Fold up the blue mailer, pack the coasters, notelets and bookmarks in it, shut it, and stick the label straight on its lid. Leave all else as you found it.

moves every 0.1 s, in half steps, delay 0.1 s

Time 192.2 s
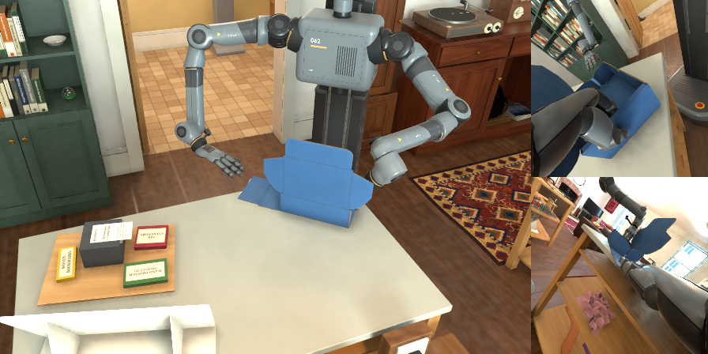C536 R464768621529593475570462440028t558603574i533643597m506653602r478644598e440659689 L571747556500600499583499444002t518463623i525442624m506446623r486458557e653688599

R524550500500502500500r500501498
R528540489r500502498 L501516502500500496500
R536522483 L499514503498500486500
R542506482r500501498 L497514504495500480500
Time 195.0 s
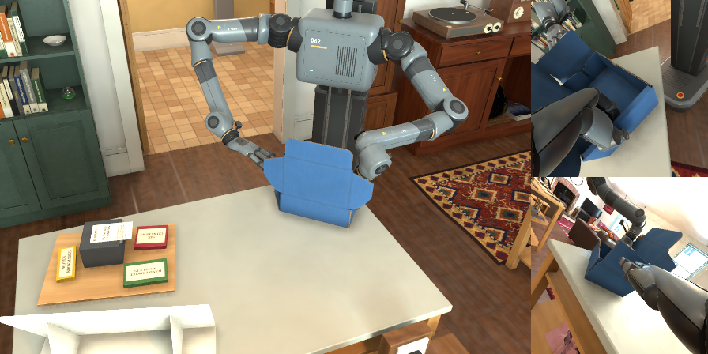C536 R494743596529593475571462441028t558603574i533643596m506653601r478643599e440650682 L570748556521598492581478445003t518465624i524443623m506446622r486458557e649686596

Rr500502498
Ri500499500m500499500
Rt510492504i499495505m500498502r500501498
Rt523468520i499489512m500487511r503476517
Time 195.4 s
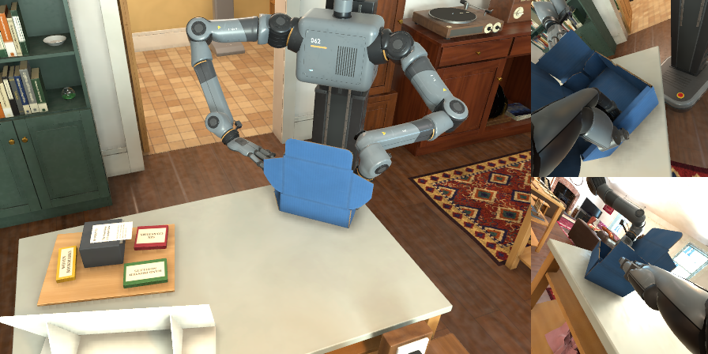C536 R494743596529592475571462441028t558603574i533642597m506653602r478644598e440650682 L570748556520598492581478445003t518465624i524443623m506446622r486458557e649686596

Rt514438538i497474522m500471519r507427518
Rt481414545i497473520m500469517r508402483
Rt440413531m500471512r506425453
Rt448442513i498486507m500480506
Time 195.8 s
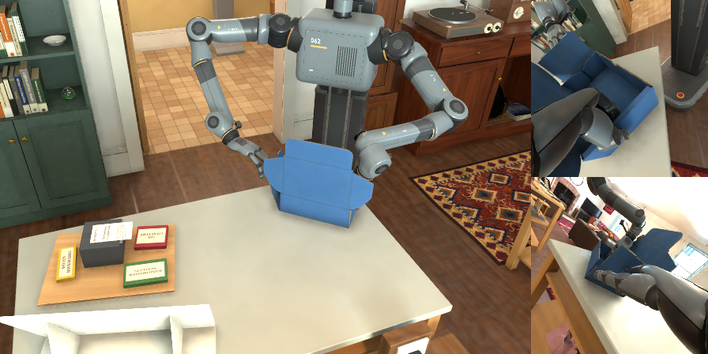C536 R494743596529593475571462441070t566532618i530616619m506623621r486555604e440650682 L570748556520598492581478445003t518465624i524443623m506446622r486458557e649686596

Rt465470499m500486503
Rt487488497m500494501r500499493
Rt493495498m500498500r500500495
hold
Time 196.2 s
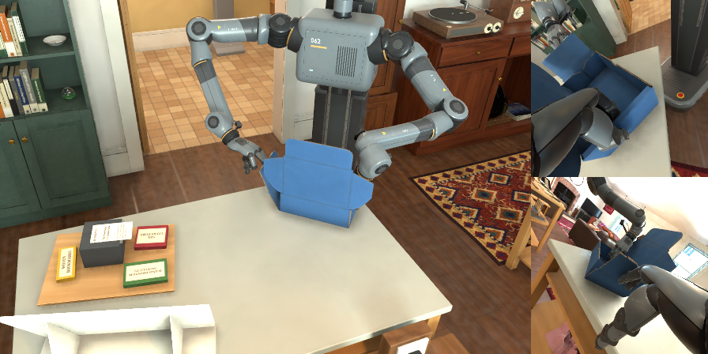C536 R494743596529593475571462441096t519489623i529606623m506606625r487540569e440650682 L570748556520598492581478445003t518465624i524443623m506446622r486458557e649686596

hold
R505494493498494496500t499508501i499494501m500498499e502490486
R514484487497488493500t500514501i499488501m500493499e501488475
R517480485496486491500t500517502i499486501m500489500e502494477
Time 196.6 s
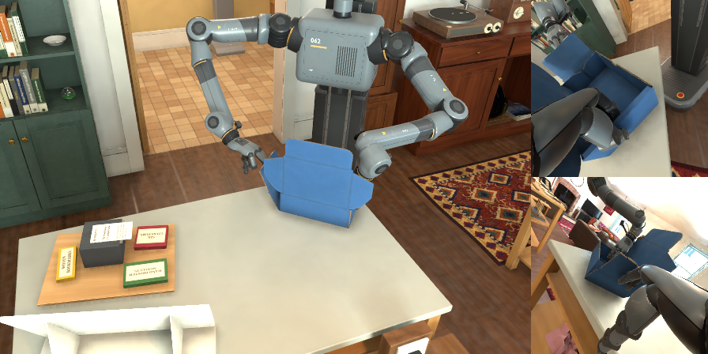C536 R495742595531592475572460444095t517492623i529602625m506604625r487540566e440649680 L570748556521598492581478445003t518465624i524443623m506446622r486458557e649686596

R515482486494486492500t500514500i499488500m500487500e502500481
R514484487494486492500t500513500i499489500m500487500e502502481
R515486486496486491500t500510500i499489500m500488500
R515486486497488493500t500505500i500496500m500489500 Lt504461479m500511495
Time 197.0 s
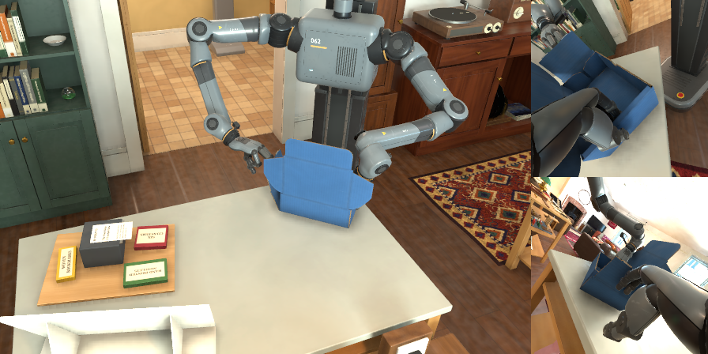C536 R499738592540588475575453454060t517510623i527586625m506588624r487540566e441649675 L570748556520598492581478445003t518465624i524444623m506446622r486458557e649687596

R515486484497490495500t500503500i500495500m500495500
R514490487498492496500t500499500i500499500m500501500
R512492488499494498500t500507500i500495500m500498500r500500499
R512492488499494498500t501515498i499492499m500494499r500500497
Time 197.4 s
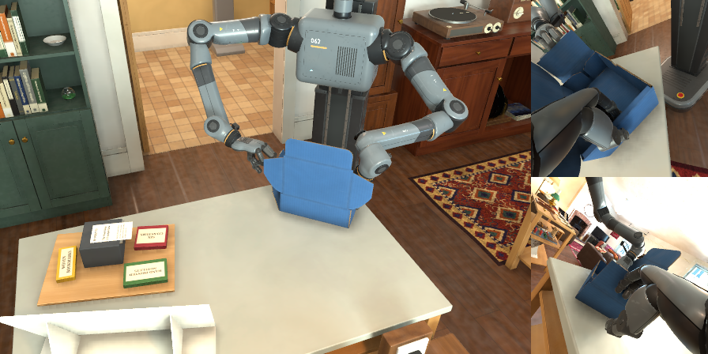C536 R502735590545586476576449460051t517513624i527580625m506581624r487540566e441650671 L570748556520598492581478445003t518465624i524443623m506446622r486458557e649687596

R511492486499494498500t501520497i499490499m500491498
R511494486499494498500t500495500i500502500m500501500r500500501
R514494487499494498500m500505501
R514492487499494498500m500508502
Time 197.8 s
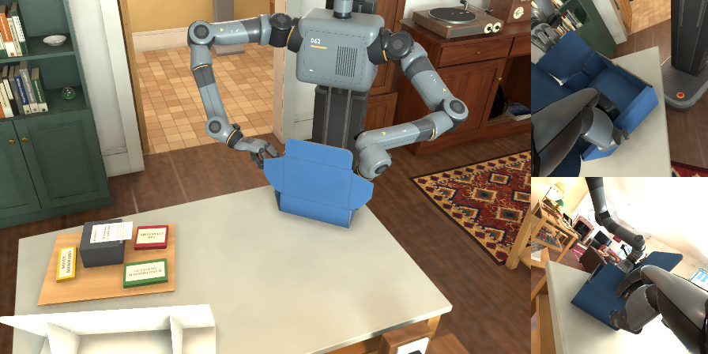C536 R505733587547585478578448464034t518524623i526575624m506575623r487540565e442650668 L570748556520598492581478445003t518465624i524443623m506446622r486458557e649687596

R514492487500494500500m500506501r500500501
R511494486500494500500m500504501
R509494487499494498500
R507496492
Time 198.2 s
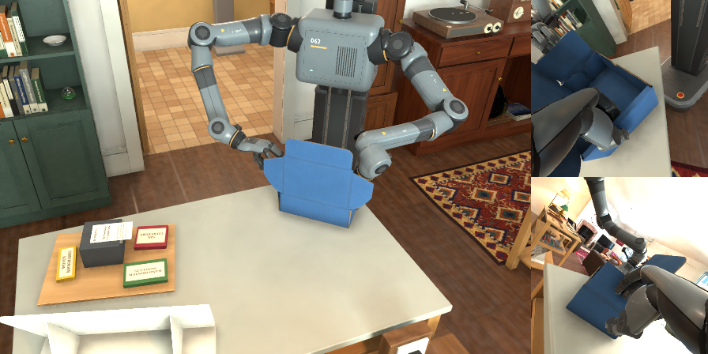C536 R508731585548585480579448468049t517515623i526579625m506581625r487540566e443650664 L570748556520598492581478445003t518465624i524443623m506446622r486458557e649687596

hold
hold
Rm500500499
R501502497m500499500
R510502493501500497500
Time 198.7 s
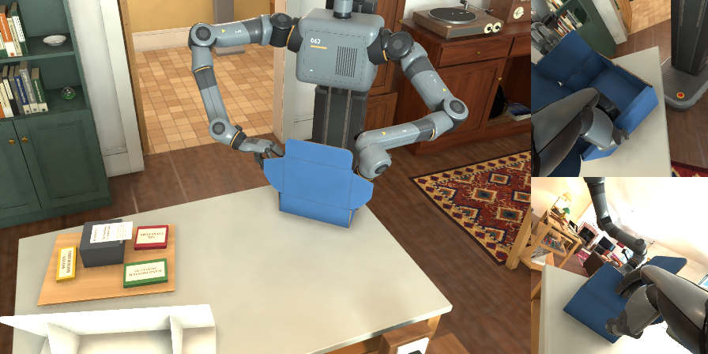C536 R509731584549585480579447469049t517514623i526579625m506581625r487540566e443650664 L570748556520598492581478445003t518465624i524443623m506446622r486458557e649687596

R521502488500498496500
R526504485497500495500
R528506484497500495500
R525510488497500495500
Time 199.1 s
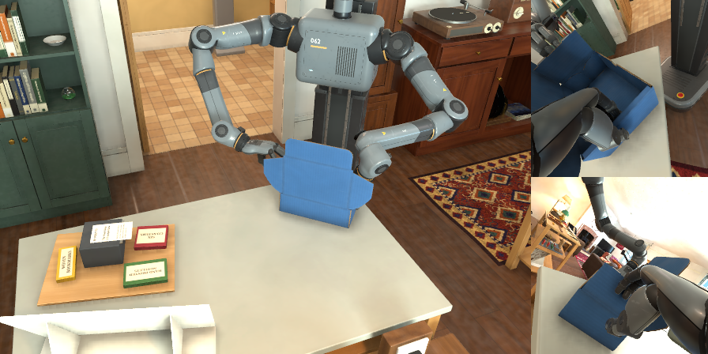C536 R513731582552583479577444470048t517514623i526579625m506579625r487540566e445653661 L570748556520598492581478445003t518465624i524443623m506446622r486458557e649687596

R524512486497500493500 Lt503460479i499514495m500511496
R524516486497500493500
R524518486497500493500i500503500
R521522488498500492500
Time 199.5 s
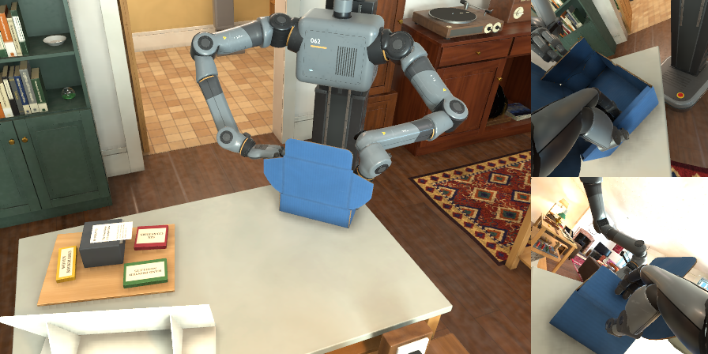C536 R519734579556579477574439471047t517514623i526577624m506579625r487540566e446659658 L570748556521598492581478445003t518465624i524443624m506446623r486458557e649686596

R517524490498500492500i500503500m500501499
R512516492i500501500m500501500
hold
Ri500499500m500502501
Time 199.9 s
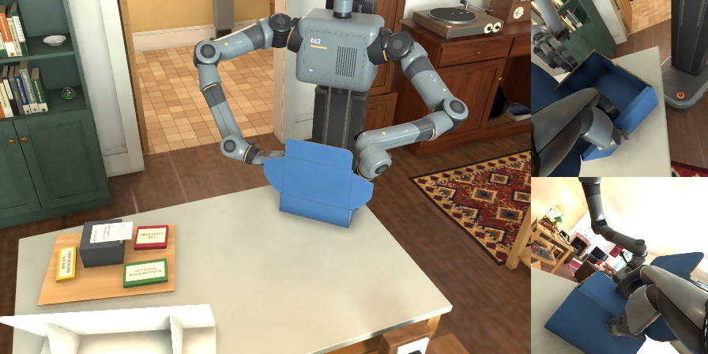C536 R522737578560576476571436472049t517514623i527580624m506578624r487540566e448663657 L570748556520598492581478445003t518465624i524443624m506446623r486458557e649687596

hold
R502506499t499501500
R504512498503500507500
R505518496505500515500
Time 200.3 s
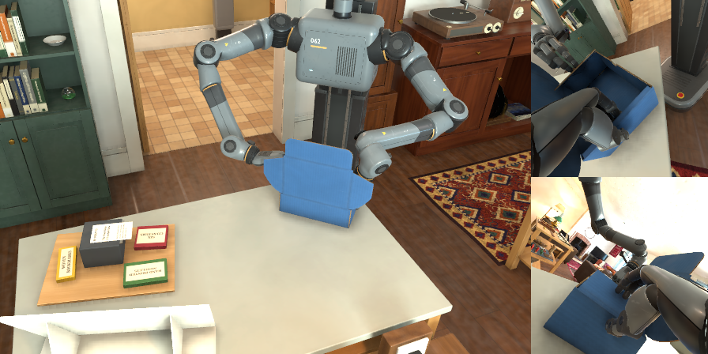C536 R522737578559577476572436472049t517514623i526579625m506579624r487540566e448663656 L570748556520598492581478445003t518465624i524443624m506446623r486458557e649687596

R506520495508500521500
R509516496510500526500
R511512495512500530500e511454468
R511508495512500530500e515446466
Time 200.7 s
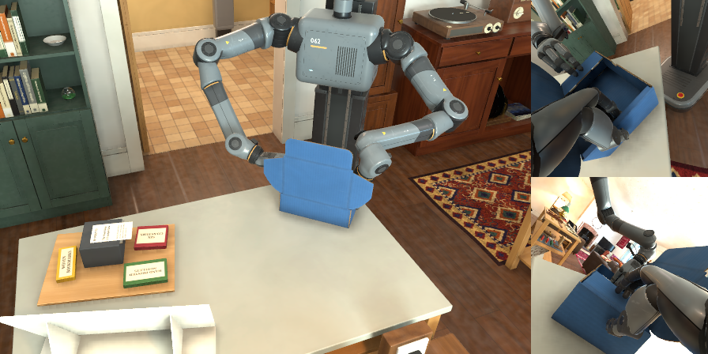C536 R523741577545587482581451468049t516514623i526579624m506580624r487540566e449656652 L570748556521598492581478445003t518465624i524443624m506446623r486458557e649686596

R506504495509500520500e511470477
Rm500499500e505492491
Rt501503500
hold
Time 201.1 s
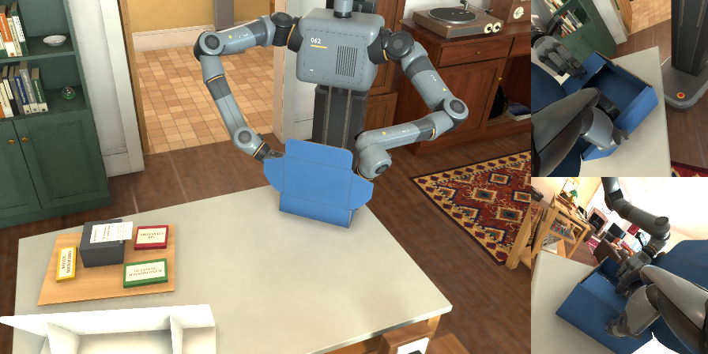C536 R524741577535593486586462466050t516513623i526579624m506580624r487540566e451652649 L570748556520598492581478445003t518465624i524443624m506446623r486458557e649686596

R501504497501500502500t501503501m500498501
R505506496506500513500t501504501
R509510496509500524500
R511514495512500530500t501504500
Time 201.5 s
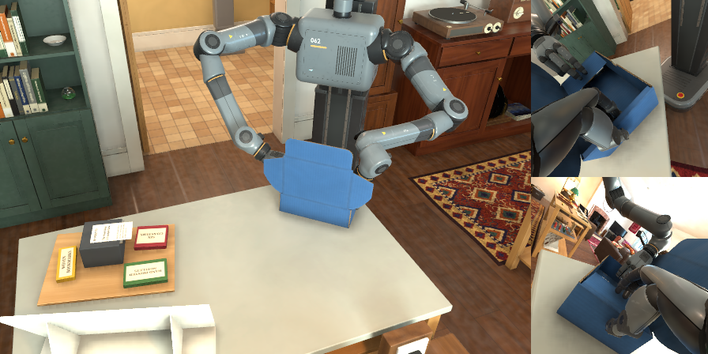C536 R524742577529595489589469465049t517513624i526579624m506579625r487540566e453648646 L570748556521598492581478445003t518465624i524443624m506446623r486458557e649686596

R511516495513500532500
R509520496513500532500m500499499
R509522496513500532500t501505499
R509520496512500530500t501506499
